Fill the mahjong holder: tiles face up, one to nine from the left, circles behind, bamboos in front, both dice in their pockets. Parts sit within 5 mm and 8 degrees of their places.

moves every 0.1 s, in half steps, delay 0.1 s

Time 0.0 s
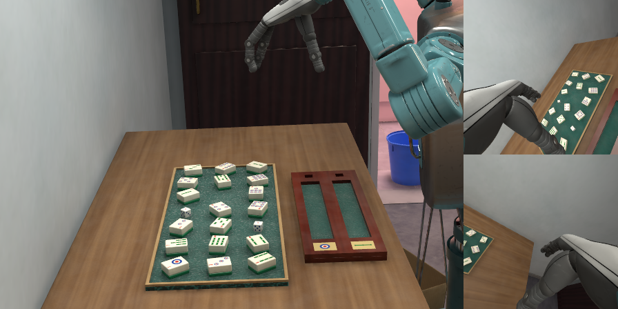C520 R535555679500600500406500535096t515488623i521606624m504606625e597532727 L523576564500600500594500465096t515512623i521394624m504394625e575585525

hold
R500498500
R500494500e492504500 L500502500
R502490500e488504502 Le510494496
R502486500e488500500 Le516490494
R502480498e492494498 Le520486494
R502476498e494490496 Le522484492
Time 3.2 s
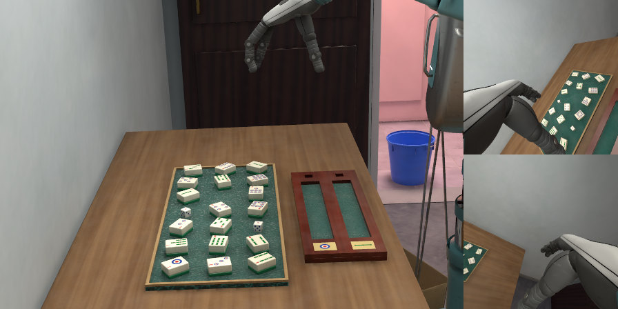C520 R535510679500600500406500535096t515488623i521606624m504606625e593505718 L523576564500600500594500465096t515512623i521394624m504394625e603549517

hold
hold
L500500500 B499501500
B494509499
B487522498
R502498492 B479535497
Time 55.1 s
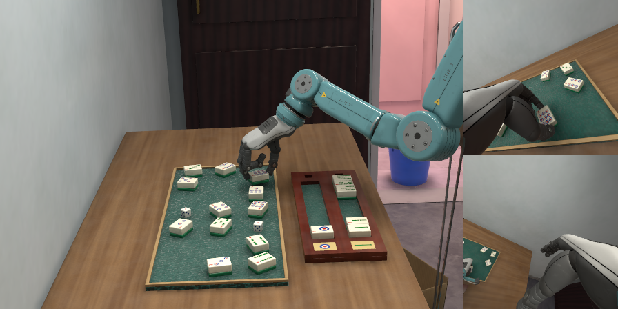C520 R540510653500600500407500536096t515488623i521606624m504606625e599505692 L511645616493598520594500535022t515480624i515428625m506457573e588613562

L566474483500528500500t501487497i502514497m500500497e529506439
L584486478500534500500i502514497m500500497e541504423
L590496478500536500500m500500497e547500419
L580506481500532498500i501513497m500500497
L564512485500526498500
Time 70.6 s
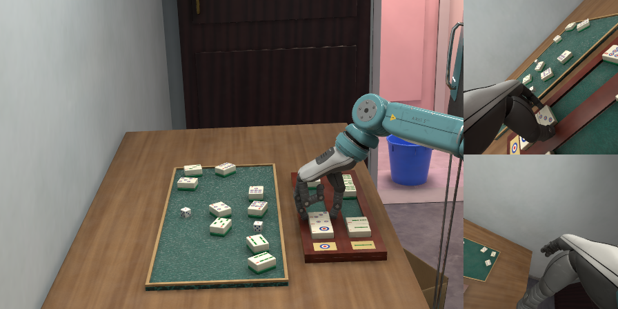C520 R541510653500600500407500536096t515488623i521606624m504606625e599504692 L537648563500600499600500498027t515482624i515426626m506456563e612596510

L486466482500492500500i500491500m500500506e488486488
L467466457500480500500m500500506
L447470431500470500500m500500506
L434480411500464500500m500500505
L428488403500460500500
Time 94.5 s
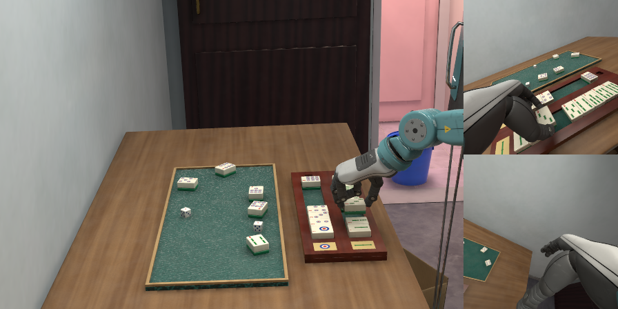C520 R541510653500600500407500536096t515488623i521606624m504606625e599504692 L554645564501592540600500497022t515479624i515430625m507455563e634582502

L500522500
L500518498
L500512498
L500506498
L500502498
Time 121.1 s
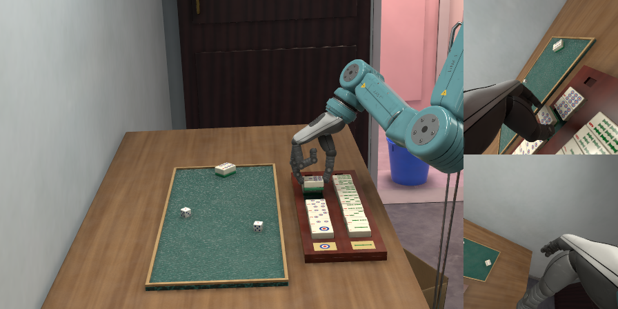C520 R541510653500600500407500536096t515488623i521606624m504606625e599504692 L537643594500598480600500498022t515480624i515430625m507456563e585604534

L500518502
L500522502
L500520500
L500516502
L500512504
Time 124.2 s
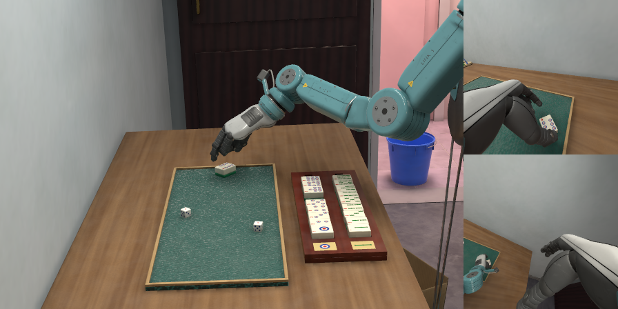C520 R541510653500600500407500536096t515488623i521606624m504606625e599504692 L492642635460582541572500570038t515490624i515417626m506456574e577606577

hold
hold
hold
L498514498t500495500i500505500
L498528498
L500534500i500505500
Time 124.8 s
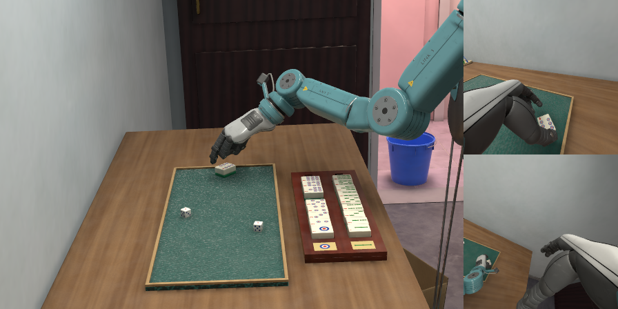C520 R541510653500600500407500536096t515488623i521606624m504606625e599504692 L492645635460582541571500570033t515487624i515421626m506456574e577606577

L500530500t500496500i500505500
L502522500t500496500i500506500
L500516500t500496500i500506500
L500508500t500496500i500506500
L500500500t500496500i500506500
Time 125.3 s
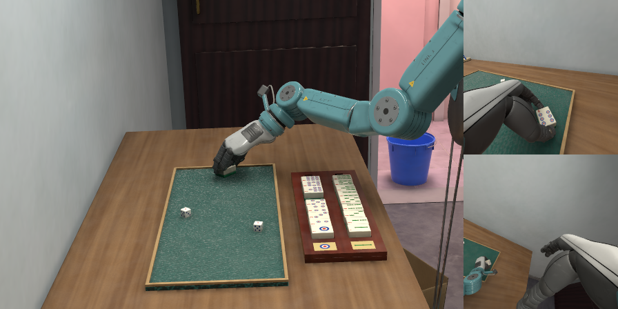C520 R541510653500600500407500536096t515488623i521606624m504606625e599504692 L492651635460582541572500570024t515482624i515428626m507456574e578606578

L500490500t500499500i500503500
L502480498t501493499i501507498m500500499
L506470492500504500500t501488498i502512497m500500497
L516464480500508500500t501486497i502513496e499508456
L537466453500520500500t501485497i502514497m500500497e506514410
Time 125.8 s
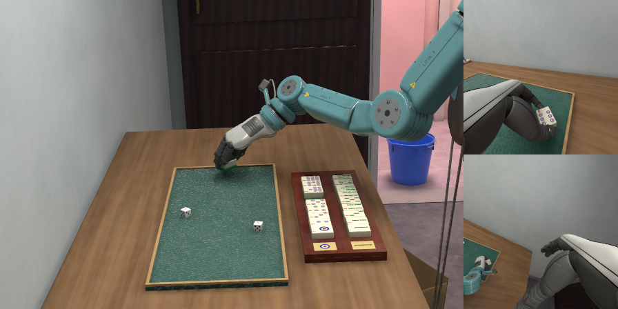C520 R541510653500600500407500536096t515488623i521606624m504606625e599505692 L494645633461582542573500568022t515481624i515431625m507456572e578607573

L559472429500532500500m500500497e524514370
L576482411500540500500m500500497e539504343
L584488402500544500500m500500497e545484331
L586496400500546498500e547458327
L586500400500548498500m500500497e543430333
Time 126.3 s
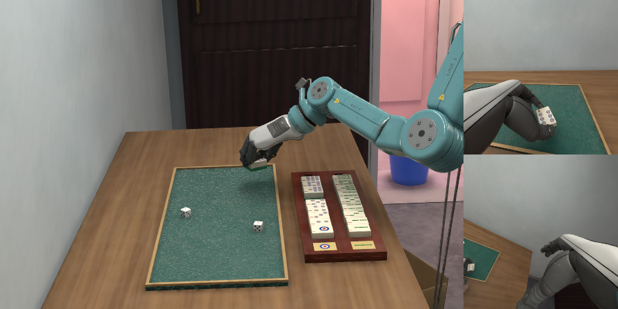C520 R541510653500600500407500536096t515488623i521606624m504606625e599505692 L514640611478582553592500539022t515480624i515430626m507456567e587605533

L586504400500548500500e541404343
L584506404500544500500m500500497e534386363
L573510419502538498500
L557514437502532498500
L535512459500520500500m500499499
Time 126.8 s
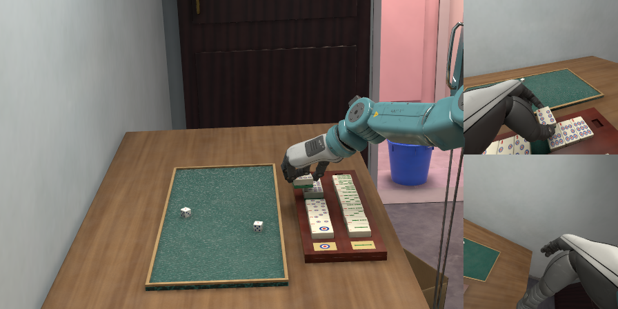C520 R541510653500600500407500536096t515488623i521606624m504606625e599505692 L535642589499582558600500502022t515480624i515430626m507456564e595580502

L518508478500510500500
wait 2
L500500500
hold
L500502500
L500510500
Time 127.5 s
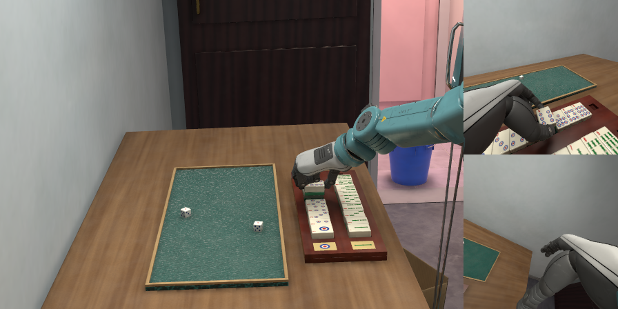C520 R541510653500600500407500536096t515488623i521606624m504606625e599505692 L537643586501582558600500498022t515480624i515430626m507455563e596576500

L500518500500498498500
L500522500
L500520500
L500518500
L500514500
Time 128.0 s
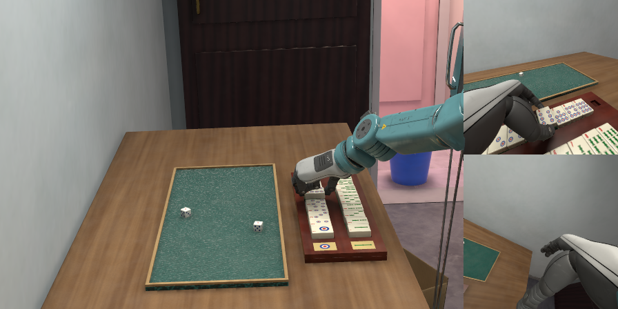C520 R541510653500600500407500536096t515488623i521606624m504606625e599505692 L537648586501582558600499499022t515480624i515430626m507455563e597580502

L500508500
hold
hold
hold
L500502500500500502500t501493499i500507499
Lt499500500i500501500
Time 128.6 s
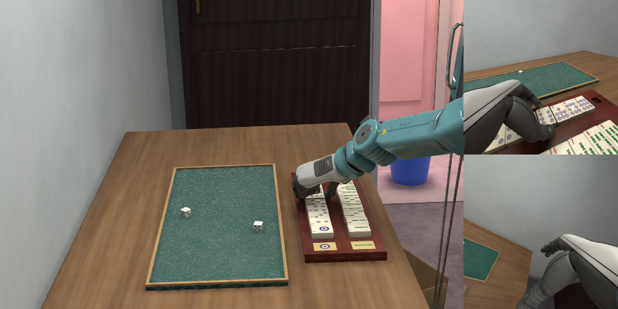C520 R541510653500600500407500536096t515488623i521606624m504606625e599505692 L537649586501582558600499499023t515480624i515430626m507455563e598581502

L502502500t500501500i500499500
Lt500502500i501499500
L500496500t500502500i500498500
L500488498500498500500t500503500i500498500
L496474496498492500500t500507500i500491500m500501504
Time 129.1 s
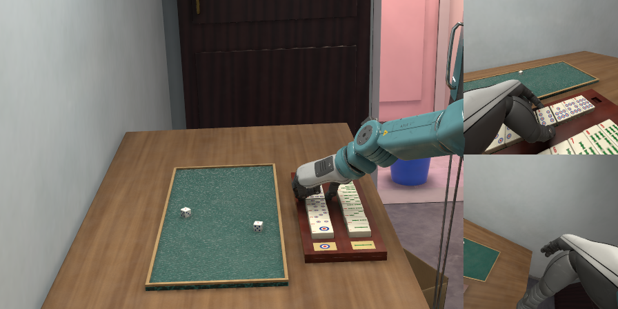C520 R541510653500600500407500536096t515488623i521606624m504606625e599505692 L537649586500582558600500499027t515483624i515428626m507455563e598581502

L488464490494482500500t500505500m500502507
L470464475486458498500t500502500i500495499m500502507e500506504
L451468459480432494500m500500506
L437476449476414490500m500499504
L431488445474406486500
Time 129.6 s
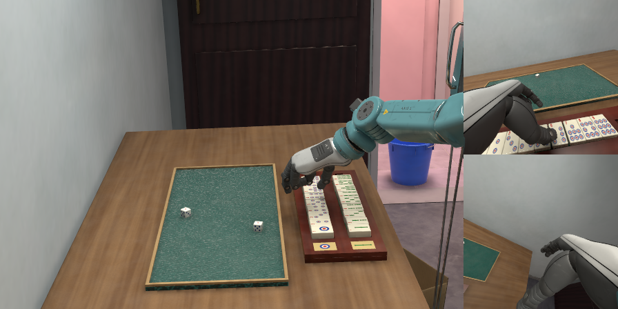C520 R541510653500600500407500536096t515488623i521606624m504606625e599504692 L529641578483588545593499536034t515487624i515420625m507457572e598588507

L429494445476404482500m500500502e448588607
L431498447480406480500e428566615
L439504455486418480500e428540605
L449510465490434482500
L468512479494458488500
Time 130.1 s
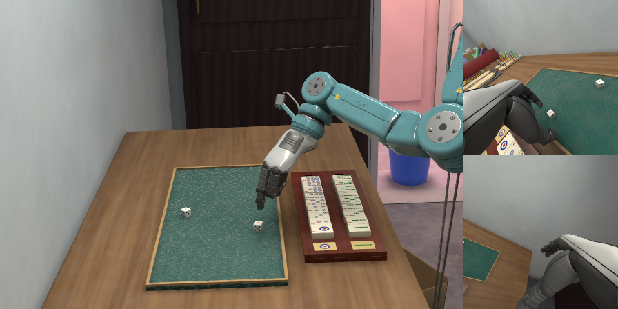C520 R540510653500600500407500536096t515488623i521606624m504606625e599504692 L511641563476597510538499592034t515487624i515420625m507457574e582602533

L486514490496480494500
L494508496498492498500
hold
L500500500
hold
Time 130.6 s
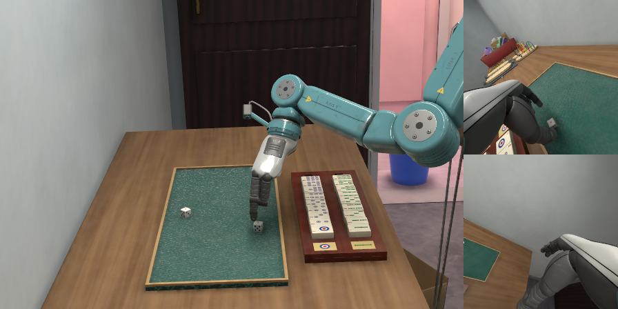C520 R541510653500600500407500536096t515488623i521606624m504606625e599505692 L508643561480598505524500597034t515487624i515420625m507457574e580603537

Lt500497500i500503500
L500504500t500495500i500505500
L500510500t500495500
L500518500t500496500i500504500
L500522500t500496500i500504500
L500522500t500496500i500504500
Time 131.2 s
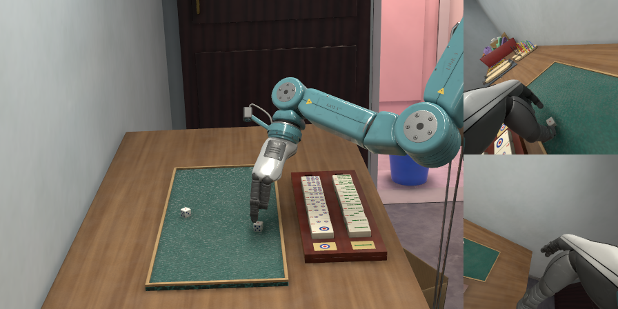C520 R541510653500600500407500536096t515488623i521606624m504606625e599505692 L508646561480598505524500597026t515482624i515426625m507457574e581604538

L500522500t500496500i500504500
L500520500t500496500i500504500
L500514500t500496500i500504500
L500510500t500496500i500504500
L500506500t500496500i500504500
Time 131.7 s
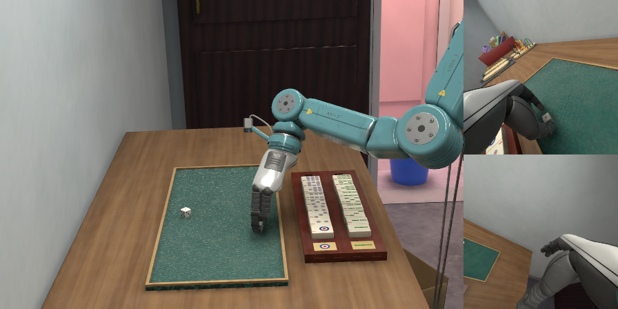C520 R541510653500600500407500536096t515488623i521606624m504606625e599505692 L508651561480598505524500597017t515476624i515432625m507457574e581605539

Lt500495500i500504500
Lt500495500i500504500
Lt500495500i500504500
Lt500496500i500504500
Lt500495500i500504500
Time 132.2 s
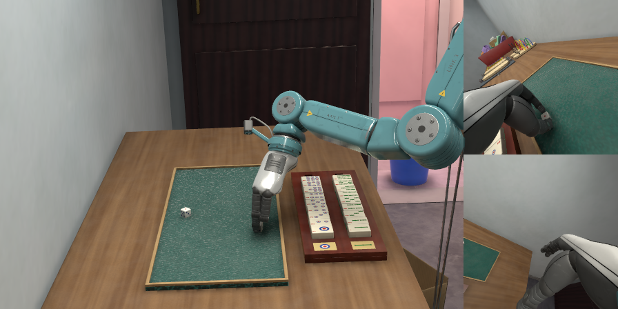C520 R541510653500600500407500536096t515488623i521606624m504606625e599505692 L508651561480598505524500597007t515469625i516438625m507457574e582605539

Lt499495500i500504500
Lt500498499i500502499
Lt500494498i501506498m500500498
L500490500t501490497i502510497m500500497
L500478502500502500500t501490497m500500497
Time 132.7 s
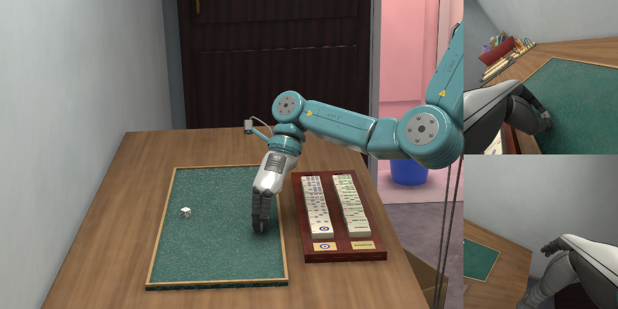C520 R541510653500600500407500536096t515488623i521606624m504606625e599505692 L508650561480598505524500597003t515467624i516440625m507457573e581605538

L504468510500506500500t501489497i501510497m500500497
L510462522498514498500i501510497m500500497
L525464554492534496500m500500497e496492492
L542470585488554494500m500500497e496494496
L552480605484566494500e498500504
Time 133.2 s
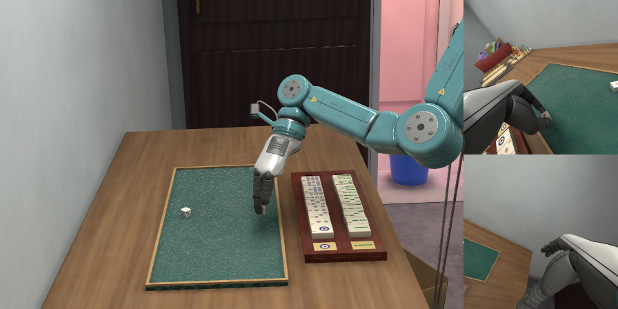C520 R541510653500600500407500536096t515488623i521606624m504606625e599504692 L512642569482598505542503591003t515466624i516440625m507456569e580603537

L558490617482572496500m500500497e496504512
L560496621482576500500e494506518
L560500621484578502500m500500497e494506522
L560506619484578504500e494506526
L558512617484574506500e493506528
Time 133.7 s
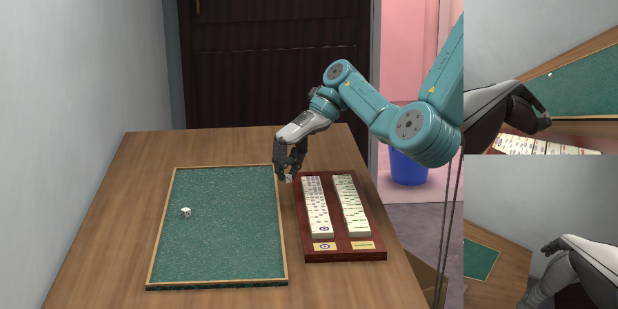C520 R541510653500600500407500536096t515488623i521606624m504606625e599504692 L529640603483599498592517536003t515466624i516440625m507456564e579605542

L552518601488564506500m500499499e494506526
L541522577492550506500e498504520
L525518548496532504500
L512512524498518502500
L504506510
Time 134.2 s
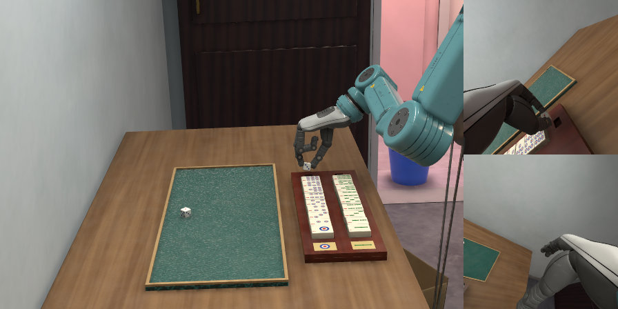C520 R541510653500600500407500536096t515488623i521606624m504606625e599504692 L538644621477597498597523497004t515466624i516440625m507455563e578606547

hold
hold
hold
L504510498500502504500
L506520500500504510500
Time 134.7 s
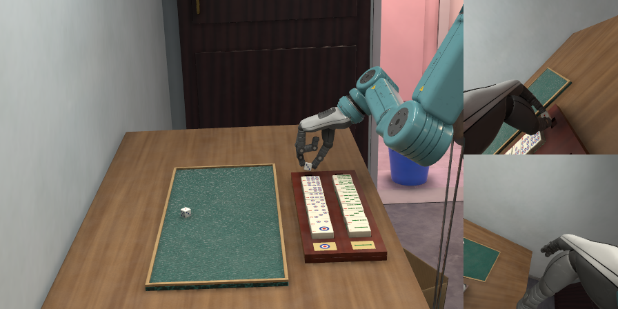C520 R541510653500600500407500536096t515488623i521606624m504606625e599504692 L539646622476597499597523494004t515466624i516440625m507455563e579606547

L504518500
L504512500
L502506502504500496500
L502504502510500490500
L498502496518500482500
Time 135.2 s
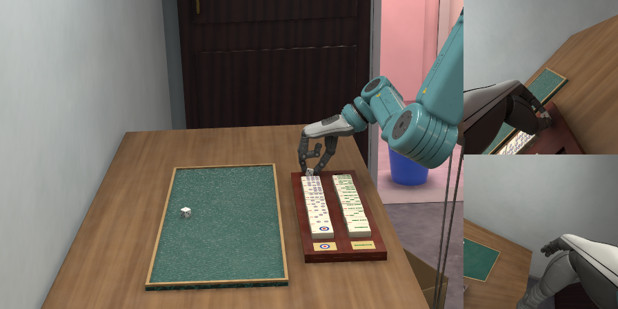C520 R541510653500600500407500536096t515488623i521606624m504606625e599504692 L539649622476597502597524494004t515466624i516440625m507455563e580606546

L494504492526500474500
L492504492526500474500
L494502494522500478500
L496500496512500488500
hold
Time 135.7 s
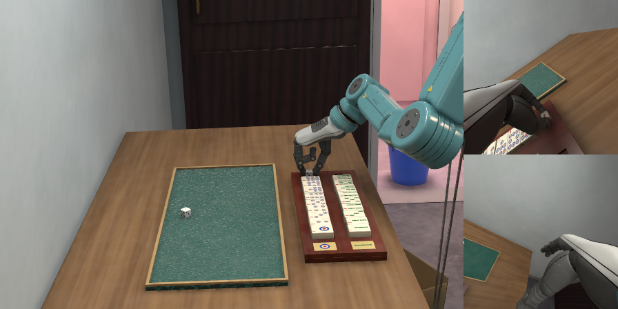C520 R540510653500600500407500536096t515488623i521606624m504606625e599504692 L539649621496598521600505497003t515466624i516440625m507455563e580603538

hold
L500502500502504504500t501493498i501508498
L500504498502506506500t500498499i500503499e498494488
L500502498502504504500t500501500i500499500
Lt500502500i500499500
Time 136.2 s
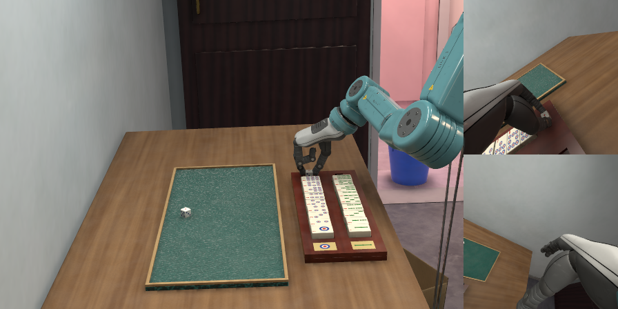C520 R541510653500600500407500536096t515488623i521606624m504606625e599505692 L539649621494597522600508494005t516466624i515438626m507455563e580602536

L500498500t500502500i500499500
L498490498t500503500i500498499
L492474494500496500500t500506500i500495499m500500502
L480464488500492500500t500510500i500491500m500501505
L451464473500484498500m500501504
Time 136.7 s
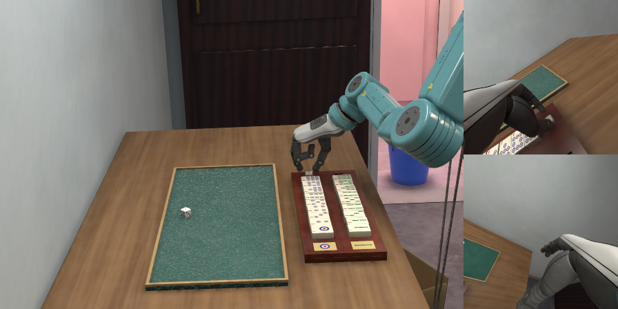C520 R541510653500600500407500536096t515488623i521606624m504606625e599504692 L536645620493597522600508497014t516473624i515433625m507456565e579601535

L423470455500474498500m499501507
L403478442500466498500m499500506e474476496
L395488436500462496500m499500505e472478501
L391494434500462496500m500500502e472482509
L391498436500462496500m500500501e474486516
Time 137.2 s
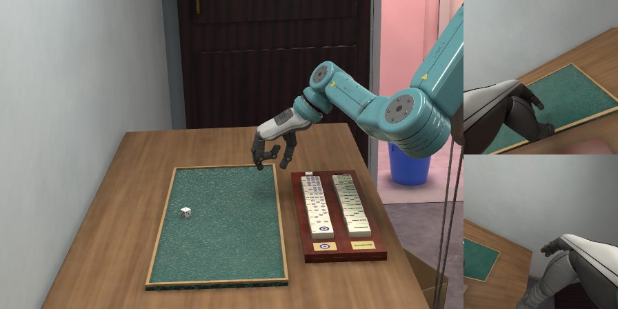C520 R541510653500600500407500536096t515488623i521606624m504606625e599505692 L511640605490598520596505526021t515478624i515428625m506457573e572596535

L391500436500462498500m500500501e470486523
L391500436500462498500
L393500434500462498500
L397500438502462498500
L411506448502468498500
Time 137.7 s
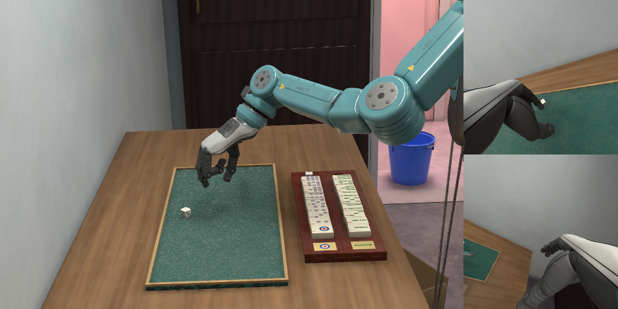C520 R541510653500600500407500536096t515488623i521606624m504606625e599505692 L482640587487598517581501558021t515478624i515428625m506457574e563592544

L429512459500476498500
L453514473500484500500
L478514486500492502500
L494510496
hold
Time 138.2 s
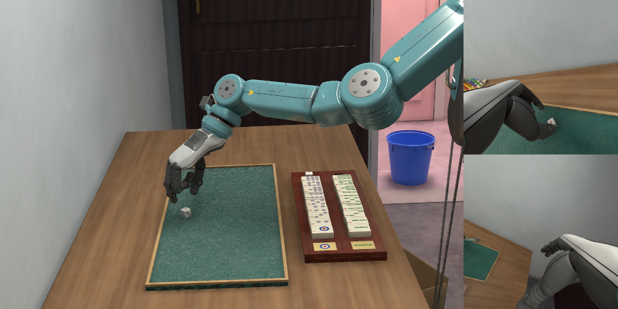C520 R541510653500600500407500536096t515488623i521606624m504606625e599505692 L471643581486598516573500568021t515478624i515428625m506457574e559589551

hold
hold
L498514500498498500500t500498500i500503500
L498526500t500495500i500505500
L500530502500498500500i500505500
L502528500500498500500t500496500i500505500
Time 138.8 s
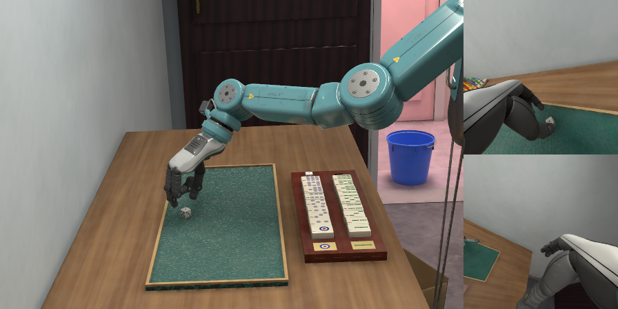C520 R541510653500600500407500536096t515488623i521606624m504606625e599505692 L471647581486598515572500569016t516475624i516431626m506457574e559590554

L500522500t500496500i500505500
L500516500i500506500
Lt499496500i500506500
Lt499496500i500506500
Lt500496500i501506500
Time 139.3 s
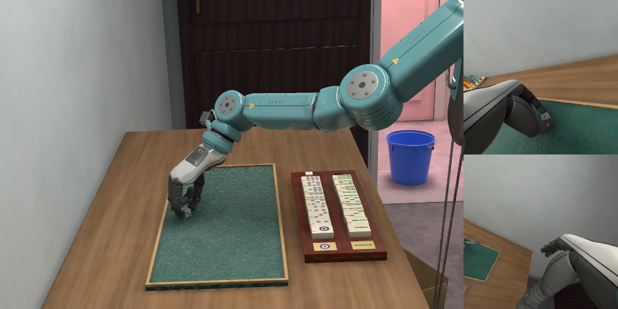C520 R541510653500600500407500536096t515488623i521606624m504606625e599505692 L471651581485598515572500570007t515470624i516439626m506457574e559591555

Lt501500500i500502499
L500490500t501496499i501505498m500500499
L502478500t501491498i501509497m500500497
L508466504500502500500t500489497i501510497
L522462510498506500500m500500497e503496470
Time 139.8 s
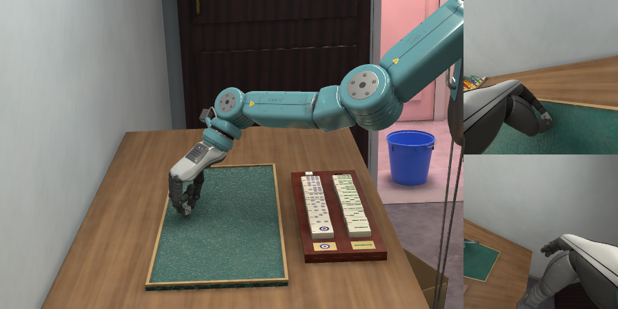C520 R540510653500600500407500536096t515488623i521606624m504606625e599505692 L472648581485598515572500570005t516469625i516442625m506457572e560591553

L550464525494514500500t501488497i502511497m500500497
L581472539490522500500m500500497
L603482550488526500500i502511496m500500497
L613488556488530500500
L617496560488532500500t501489497m500500497e529518471
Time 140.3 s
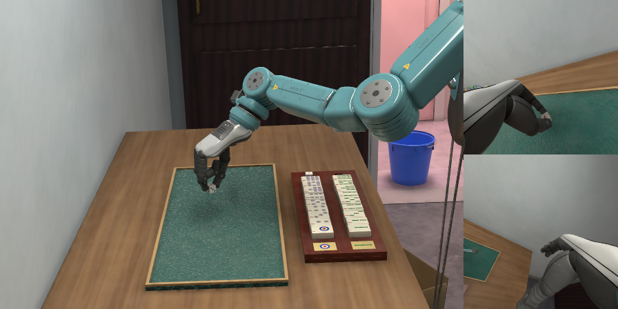C520 R541510653500600500407500536096t515488623i521606624m504606625e599505692 L491640590486599510583506556004t515468625i516442626m506456568e567594542

L617500558488532502500e526516480
L617502558488532504500m500500497e526518492
L619502558488532504500e524520500
L619502560488532504500
L617502558488532504500m500499498
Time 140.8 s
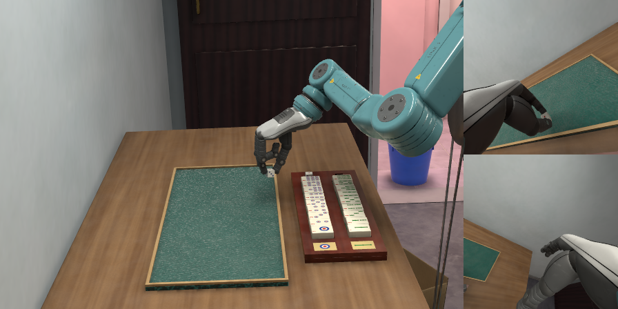C520 R541510653500600500407500536096t515488623i521606624m504606625e599505692 L522640605484599503595514529004t515468625i516442626m506456564e573600540

L617506558488532506500
L613512554490532506500
L597518548492528506500e520522526
L577522539494522504500
L548518523496514502500
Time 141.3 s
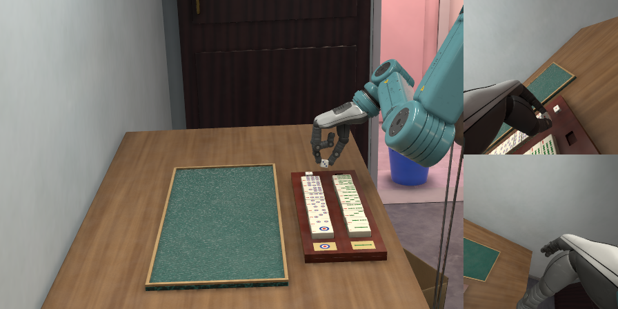C520 R541510653500600500407500536096t515488623i521606624m504606625e599504692 L550643619478598499598522500005t515468625i516442626m506455563e580606547

L524514512498506500500
L508508504500502500500
hold
hold
hold
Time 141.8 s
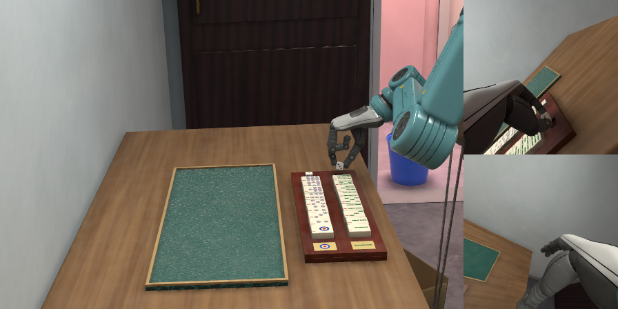C520 R541510653500600500407500536096t515488623i521606624m504606625e599504692 L555645621477597499597522495005t515468625i516442626m506455563e581607548

L500508502500496502500
L502516502498494504500
L502516502498496504500
L500512500500498502500
L500506502504500498500
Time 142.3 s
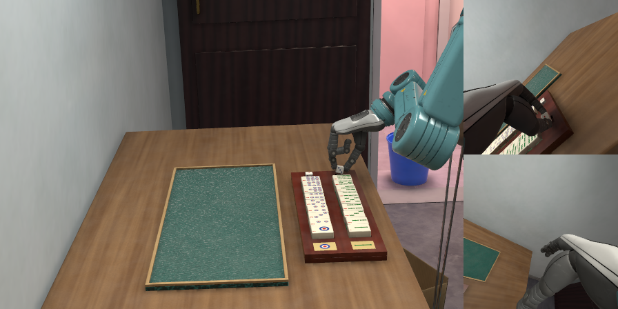C520 R541510653500600500407500536096t515488623i521606624m504606625e599504692 L556648621475597497597525498005t515468625i516442626m506455563e583609549

L502504502510500492500
L498504498520500480500
L494504492525500472500
L492504490526500474500e491480452
L494502494522500480500
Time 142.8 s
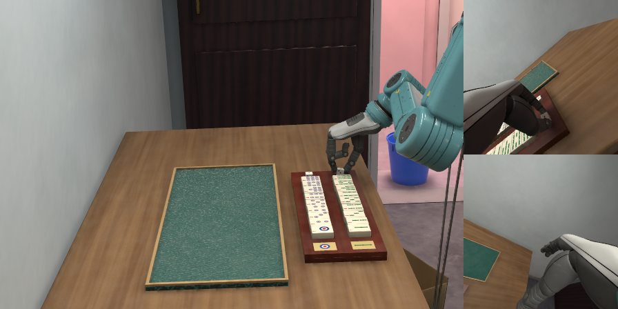C520 R541510653500600500407500536096t515488623i521606624m504606625e599505692 L555649621491599512600509501005t515468624i516442626m506455563e582606541

L496500496512500488500
hold
hold
L500502500500500500500
hold
